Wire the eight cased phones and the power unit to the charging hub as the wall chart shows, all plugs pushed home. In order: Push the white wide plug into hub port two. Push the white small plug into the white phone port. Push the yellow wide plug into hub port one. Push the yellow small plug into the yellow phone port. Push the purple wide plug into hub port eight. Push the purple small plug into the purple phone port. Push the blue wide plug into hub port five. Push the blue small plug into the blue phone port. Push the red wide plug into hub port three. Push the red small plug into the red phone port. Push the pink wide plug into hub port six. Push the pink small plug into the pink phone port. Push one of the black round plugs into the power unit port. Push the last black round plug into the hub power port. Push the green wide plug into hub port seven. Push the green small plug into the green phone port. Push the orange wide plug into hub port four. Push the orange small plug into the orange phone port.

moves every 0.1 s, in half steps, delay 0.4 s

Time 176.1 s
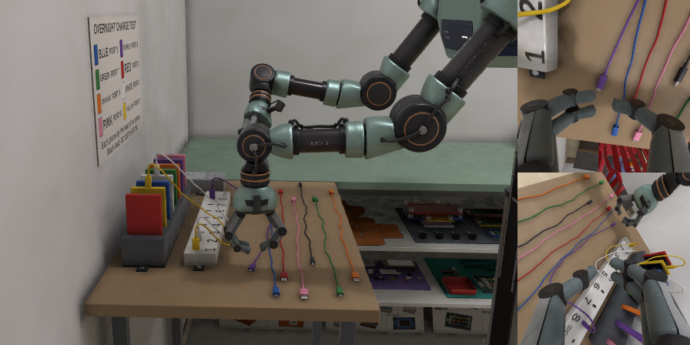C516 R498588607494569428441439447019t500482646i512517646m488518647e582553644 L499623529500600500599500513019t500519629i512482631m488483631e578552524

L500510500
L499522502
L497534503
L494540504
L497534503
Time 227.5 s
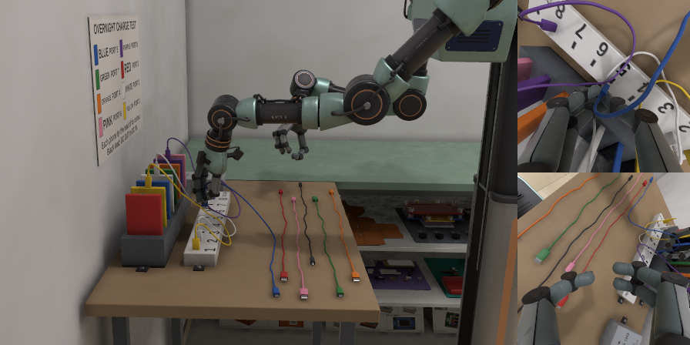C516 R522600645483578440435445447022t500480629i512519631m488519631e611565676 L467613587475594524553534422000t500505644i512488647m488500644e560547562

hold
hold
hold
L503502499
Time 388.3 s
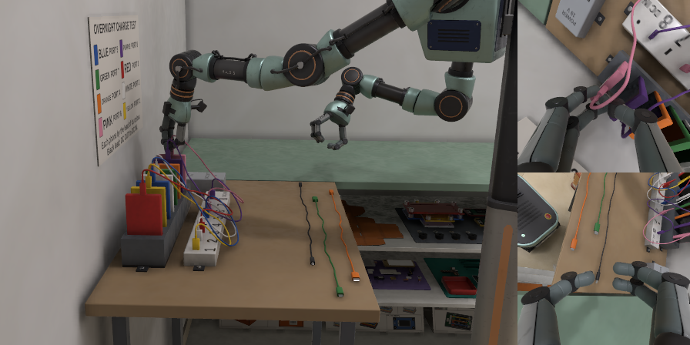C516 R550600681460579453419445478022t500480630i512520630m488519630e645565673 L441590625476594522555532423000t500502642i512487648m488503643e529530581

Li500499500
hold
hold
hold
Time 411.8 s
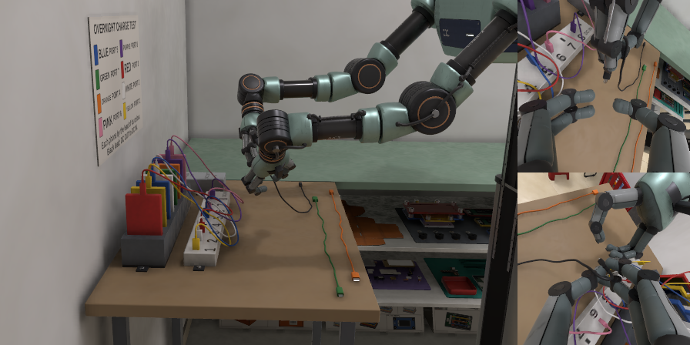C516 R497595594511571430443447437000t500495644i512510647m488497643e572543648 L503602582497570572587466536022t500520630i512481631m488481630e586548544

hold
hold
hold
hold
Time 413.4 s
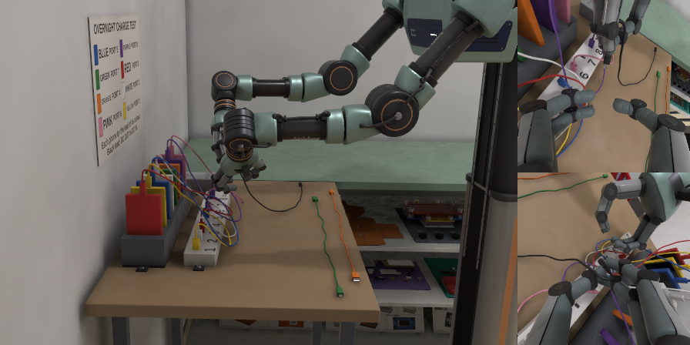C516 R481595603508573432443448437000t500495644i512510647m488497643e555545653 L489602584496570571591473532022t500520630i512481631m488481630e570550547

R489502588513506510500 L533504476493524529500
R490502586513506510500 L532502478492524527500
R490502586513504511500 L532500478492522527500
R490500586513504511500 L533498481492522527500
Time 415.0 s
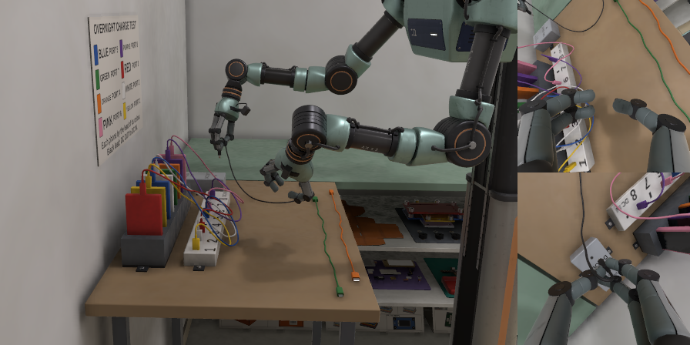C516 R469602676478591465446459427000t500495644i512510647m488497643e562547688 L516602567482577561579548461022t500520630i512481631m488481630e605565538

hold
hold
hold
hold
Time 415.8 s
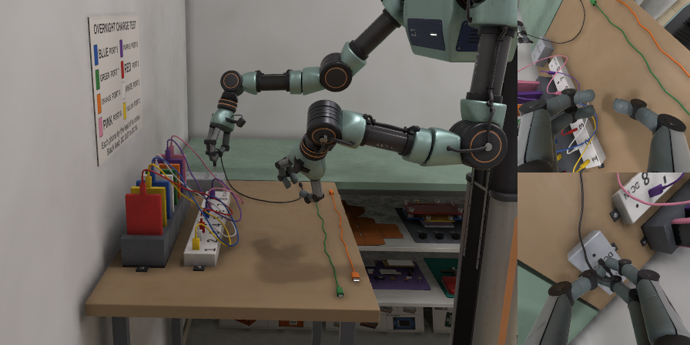C516 R466610676477591466445459427000t500495644i512510647m488497643e558545685 L522601565481579559566554448022t500520630i512481631m488481630e612565537

R503500499
R503504499
R504506500
R504506500502502501500
R506506500
R506506500
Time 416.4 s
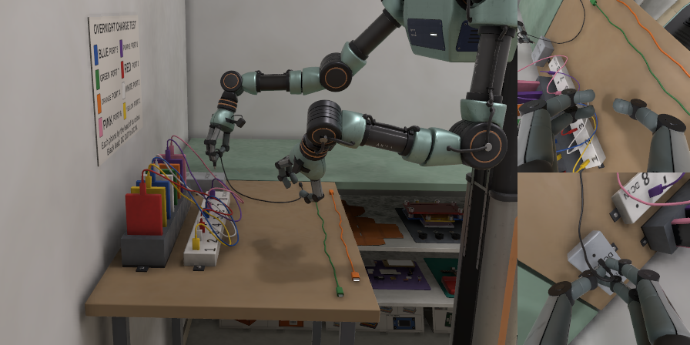C516 R466610676477591466445459427000t500495644i512510647m488497643e558545685 L522601565481579559566554448022t500520630i512481631m488481630e612565537

R504508500
R503508499
R503508499
R503508499
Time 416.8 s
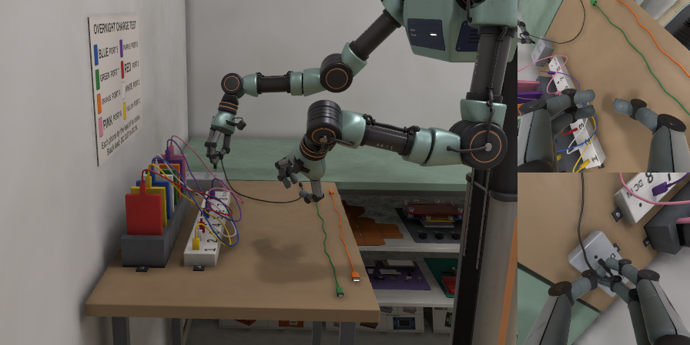C516 R467612676477592467445460427000t500495644i512510647m488497643e558546685 L522601565481579559566554448022t500520630i512481631m488481630e612565537

R503508499
R503506499
R504506500
R504508501
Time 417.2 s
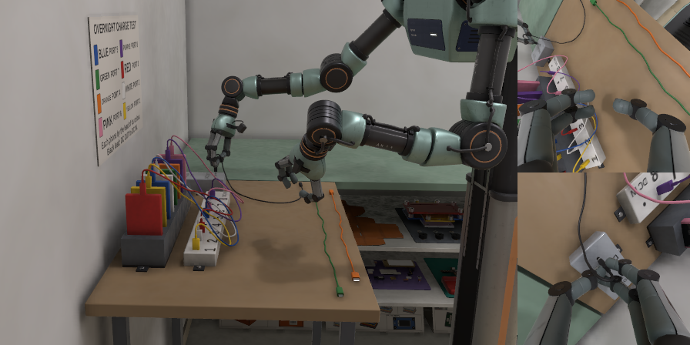C516 R467614676477592467445460427000t500495644i512510647m488497643e558545685 L522601565481579559566554448022t500520630i512481631m488481630e612565537

R504510501
R506514502
R506516502
R507518503
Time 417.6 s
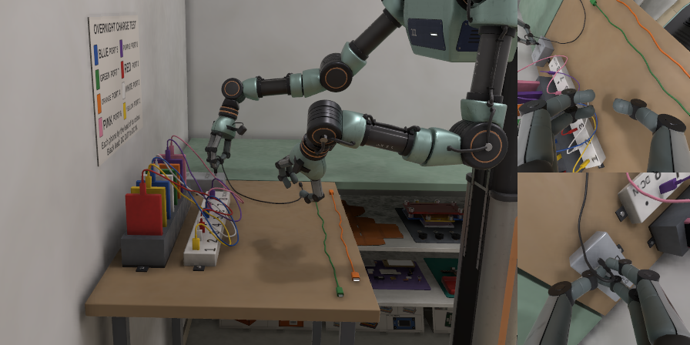C516 R467615676477591467445460427000t500495643i512511647m488497643e558545684 L522600565481579559566554448022t500520630i512481631m488481630e612565537

R507520503
R507522503
R506522502
R506522502t500521486i500470484
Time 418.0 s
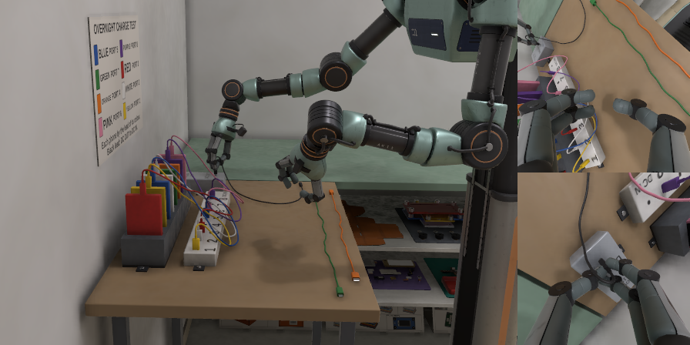C516 R467616676476591467445459427000t500496643i512511647m488497643e557545684 L522600565481578559566555449022t500520630i512481631m488481630e612565537

R507520505
hold
hold
R504506501500500500500
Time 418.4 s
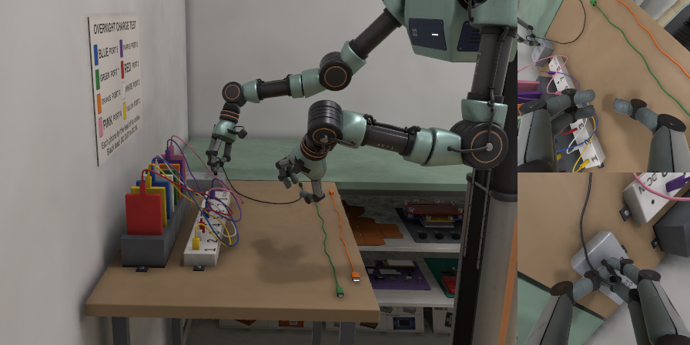C516 R467618677476591466445459427000t500499641i512513649m488497643e557544684 L522600565481578559566555449022t500520630i512481631m488481630e612565537

R502498501
R502498501
Rm500486491 L502498501
R502498501t500512493i500477489m500494496
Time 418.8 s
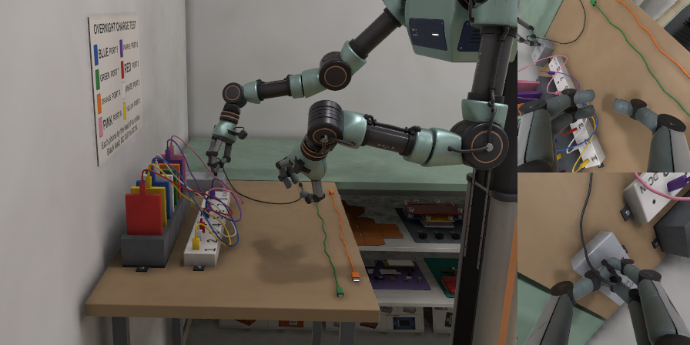C516 R467619677476591466445459427000t500500641i512514649m488496642e556544684 L522600565481578559566555449022t500520630i512481631m488481630e612565537

Rt500495501i500492495m500509502
Rt500483504i500503498m500520504
Rt500482504i500505498m500520504
Rt500485504m500517504
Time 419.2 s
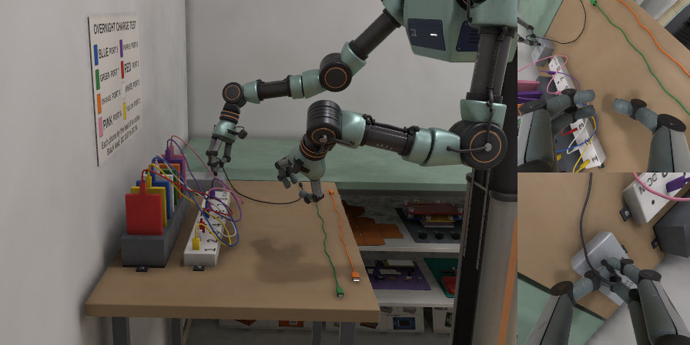C516 R467618677476591466445459427000t500499641i512514649m488496642e557545684 L522601565481579559566554448022t500520630i512481631m488481630e612565537

Ri500503499
Rt500495501
Rt500495502
Rt500495502i500499500
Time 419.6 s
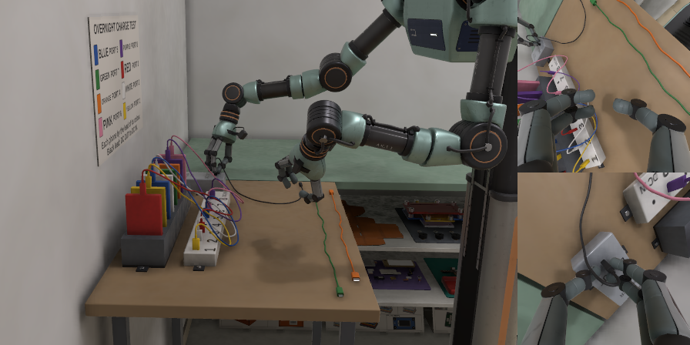C516 R467619677476591466445459427013t500486644i512517647m488514646e557545684 L522601565481579559566554448022t500520630i512481631m488481630e612565537

Rt500494502
hold
Rt500494502
Rt500493502
R504500501
R507500505t500493502
R512498509t500493502
R514478514i500499500
R518456515
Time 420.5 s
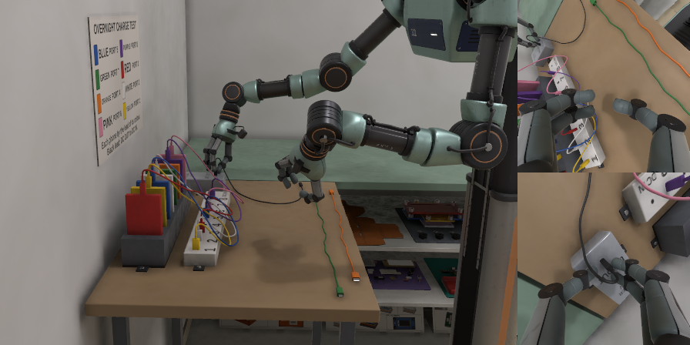C516 R467618677476591466445459427019t500483645i512519646m488518647e557545684 L522601565481579559566554448022t500520630i512481631m488481630e612565537

R526442510500504500500t500501500i500497500
R542442497501508498500t500504499i500496499
R562452479500514496500t500505499i500498500
R576464465500518494500
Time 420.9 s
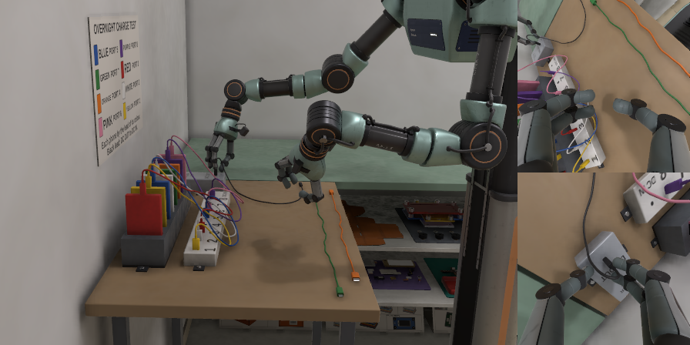C516 R469615679476591467445459427025t500476647i512520647m488518647e560546686 L522601565481579559566554449022t500520630i512481631m488481630e612565537

R569476465499524491500i500501500
R560484467499530491500
R547494473500532489500
R537500476501534487500
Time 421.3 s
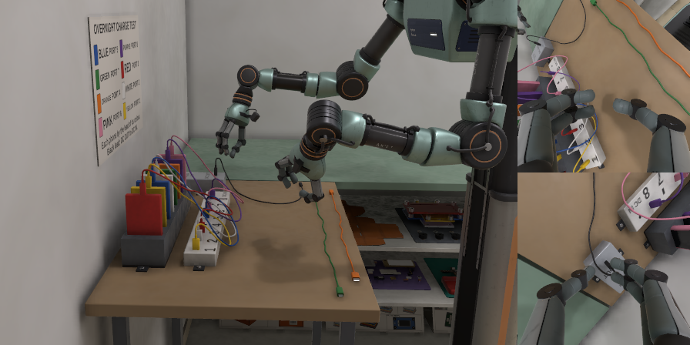C516 R479604677475592469439460432021t500480646i512517647m488518647e571552691 L522600566481579559566554448022t500520630i512481631m488481630e612565537

R533502476501536487500
R534502479500536489500
R534500479502536490500
R536500480502536488500
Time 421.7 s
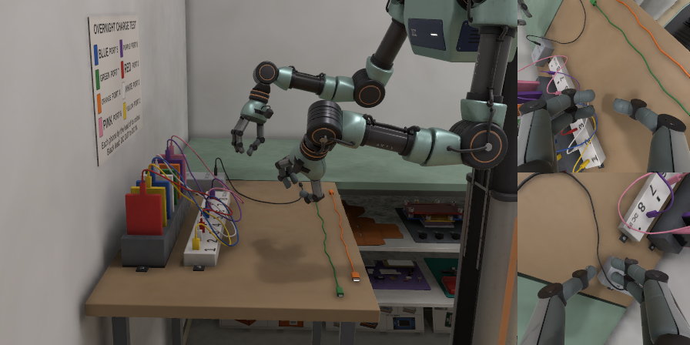C516 R491602670476594475422466447020t500481646i512518647m488518647e583557691 L522601565481579559566554448022t500520630i512481631m488481630e612565537

R534500479501536487500
R534502479500536489500
R534502479502536490500
R534502479502536488500
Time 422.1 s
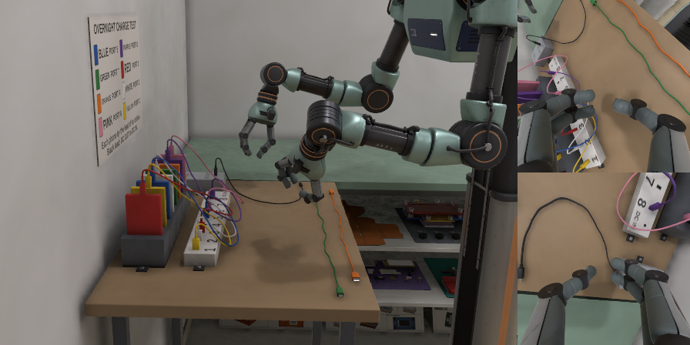C516 R498603666477596482408473471020t500481646i512518647m488518647e588561685 L522601565481579559566554448022t500520630i512481631m488481630e612565537

R531500480501536487500
R533500481501536487500
R533500481502534490500
R531502482502532490500
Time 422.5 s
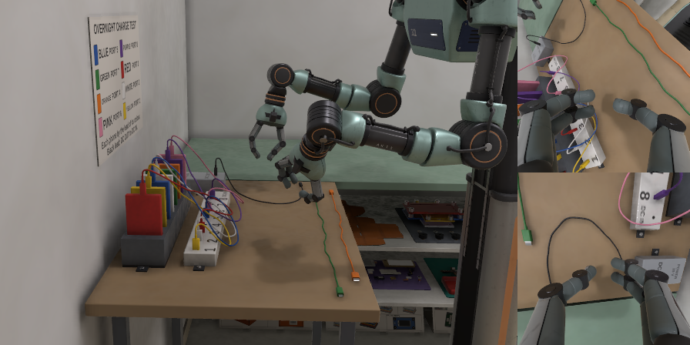C516 R505603661482598488402481497020t500481646i512518647m488518647e592563678 L522601565481579559566554448022t500520630i512481631m488481630e612565537

R522500487501524492500
R514500491502516494500
R508500495501508498500
hold
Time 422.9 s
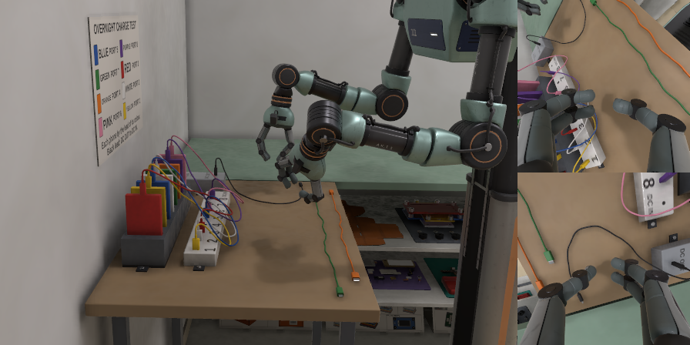C516 R512604657488599493403490523020t500481646i512518647m488518647e595565670 L522601565481579559566554448022t500520630i512481631m488481630e612565537

hold
hold
hold
hold
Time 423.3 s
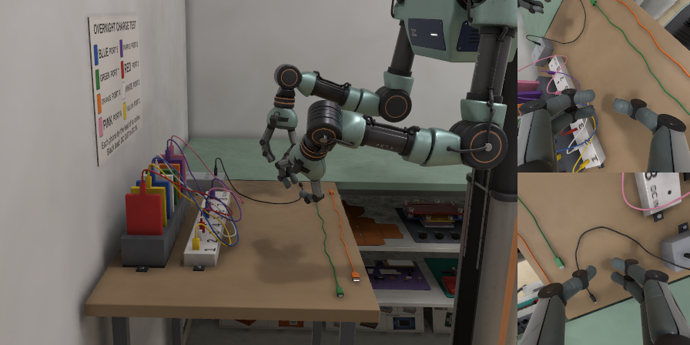C516 R514604655490599495406492533020t500481646i512518647m488518647e597565666 L522601565481579559566554448022t500520630i512481631m488481630e612565537

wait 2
B497500496
B488500483
R504498501 B477500465
B466501449
B459502440
B457502437
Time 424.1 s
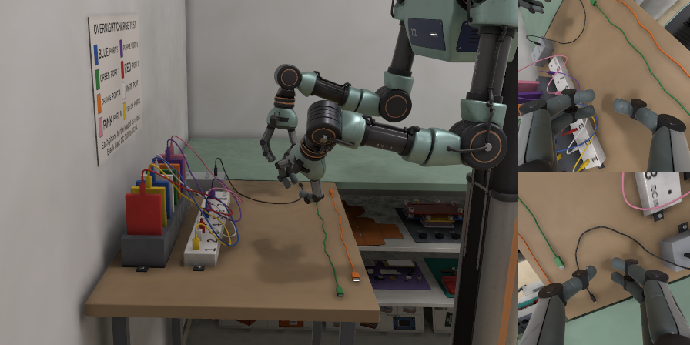C516 R514604656490599495406493533020t500481646i512518647m488518647e597565666 L522601566482579559566554448022t500520630i512481631m488481630e612565537

B458501438
R494500498 L495502496502500501500 B464501447
B474501461
B486501477
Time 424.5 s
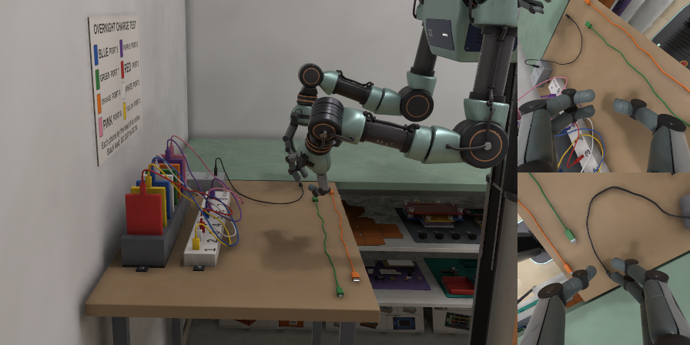C516 R536604672490599496411493546020t500481646i512518647m488518647e619565671 L531601582490579561558554440022t500520630i512481631m488481630e616565540

hold
L494502500
hold
hold
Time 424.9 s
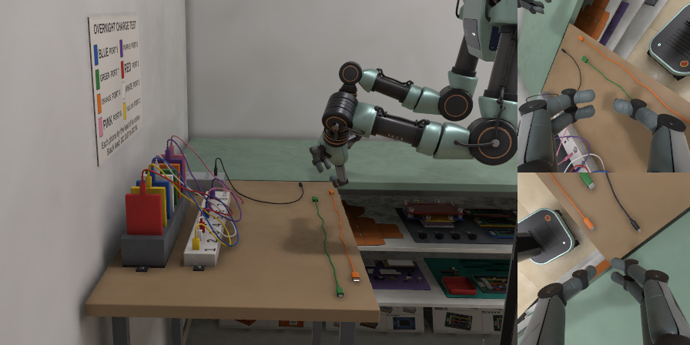C516 R564604687489599498420492559020t500481646i512518647m488518647e645565672 L545600598499578562547555431022t500520630i512481631m488481630e621565544

hold
hold
hold
hold
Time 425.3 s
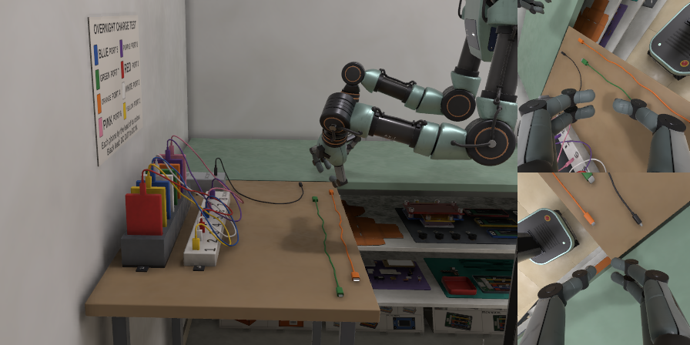C516 R564605688489599498421493561020t500481646i512518647m488518647e647565672 L544601599500578562547555431022t500520630i512481631m488481630e621565544

hold
hold
Lt500502502i500498502m500498502
Lt500512511i500486511m500486511
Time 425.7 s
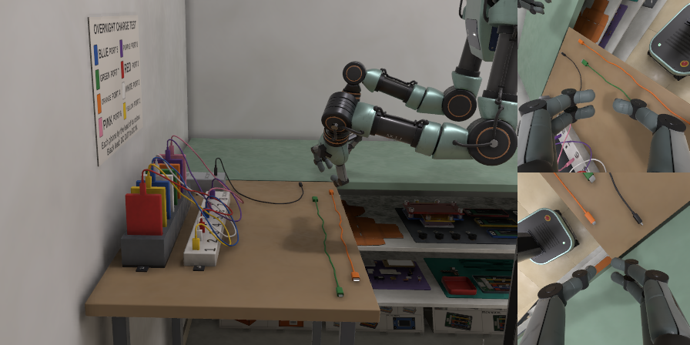C516 R565604688489599498421492561020t500481646i512518647m488518647e647565672 L545600599500578562547555431022t500520630i512481631m488481630e621565544

Lt500531517i500466517m500466517
Lt500544514i500458514m500458514
Lt500537506i500464506m500463506
Lt500525499i500479500m500479500
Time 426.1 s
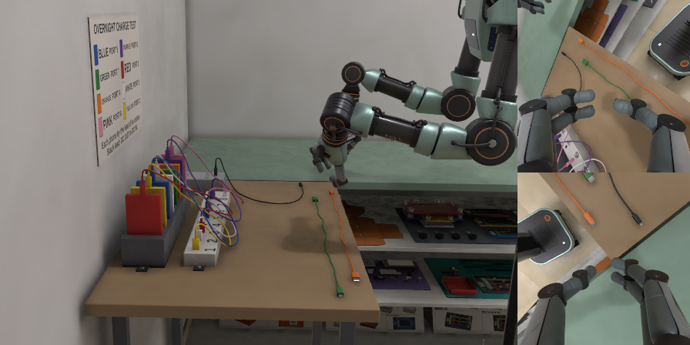C516 R565604688489599498421493561020t500481646i512518647m488518647e647565672 L544601599500578562547555431023t500521630i512481631m488481631e621565544

Lt500513498i500487498m500487498
Lt500506498
hold
Rt500497501i500503501m500503501
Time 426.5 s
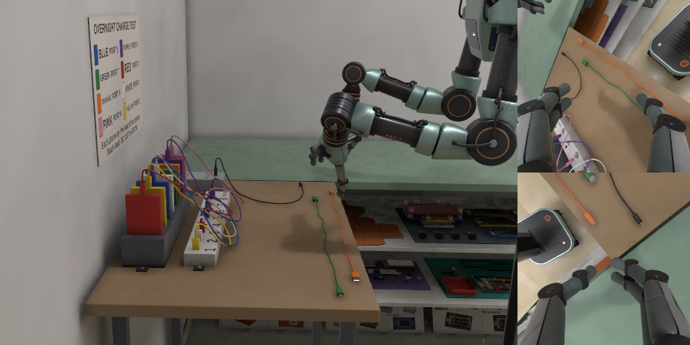C516 R565604688489599498421493561020t500481646i512518647m488518647e647565672 L545601599500578562547555431107t500563648i512439649m488439649e621565544

Rt500484504i500516504m500516504
Rt500466504i500535504m500535504
Rt500453500i500547500m500543501
Rt500462497i500536497m500540496
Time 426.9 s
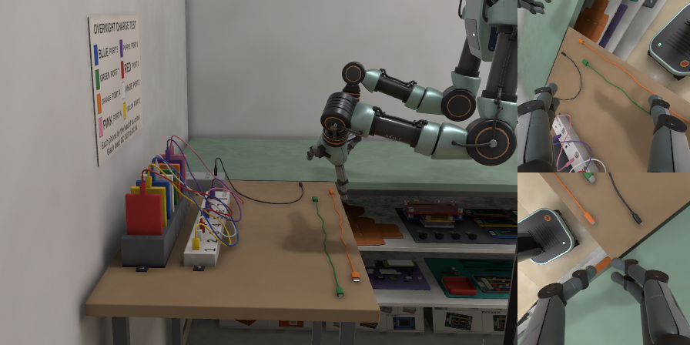C516 R565604688489599498421493561020t500481646i512518647m488518647e647565672 L545601599500578562547555431126t500575646i512426647m488426647e621565544

Rt500479496i500524495m500526495
Rt500489496
Rt500495498
hold
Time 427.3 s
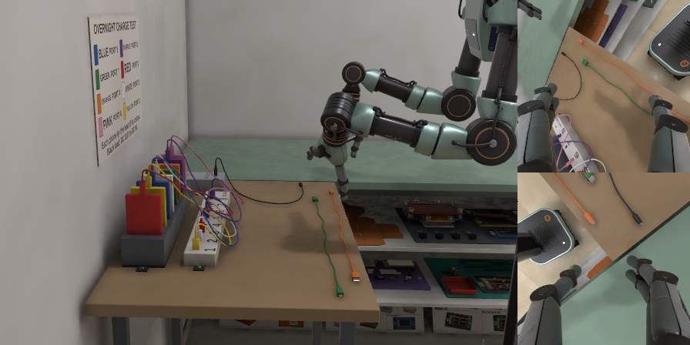C516 R565604688489599498421493561083t500449651i512550652m488548652e647565672 L545601599500578562547555431126t500575645i512426647m488426647e621565544

Rt500505500i500496500m500495500 Lt500494500i500505500m500505500
R496502500500498500500t500512500i500489500m500488500 L496496500t500488500i500512500m500512500
R487506499501494498500t500511500i500489500 L488492504503502499500t500488500m500511500
R477508499501490498500t500509499i500490499m500490499 L480490507t500490500i500510499m500510499
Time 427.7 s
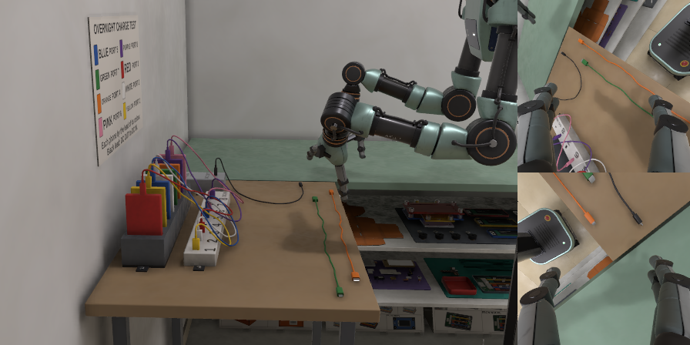C516 R565604688489599498421493561126t500426646i512573647m488574647e647565672 L545601599500578562547555431126t500575645i512426647m488426647e621565544

R470510499501488498500t500507499i500490499m500490499 L476490508503502499500t500493500i500510500m500511500
R468512500501488496500t500506500i500489500m500489500 L473488509503502499500t500495500i500510500m500511500
R468512500501488496500t500506500i500488500m500488500 L474486507503502499500t500495500i500511500m500512500
R470512499503488499500t500506500i500488497m500488497 L476486508503502497500t500494500i500510500m500511500
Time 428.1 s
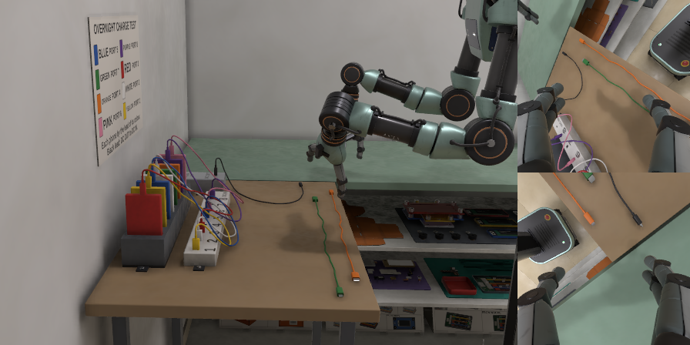C516 R564605688490599498419493559111t500436646i512563647m488563647e645565672 L543600600501578563546556431111t500564646i512437647m488437647e619565544

R470512499503488499500t500507500i500488493m500488493 L476488508503502499500t500493500i500511500m500511500
R470512499501488496500t500508500i500487487m500487487 L475486510504502500500t500492500i500511500m500512500
R470510501501488496500t500509498i500488487m500488487 L475486510504502500500t500492500i500511500m500512500
R470512501501488498500t500509494i500489491m500489491 L473488509503502499500t500491500i500512500m500512500
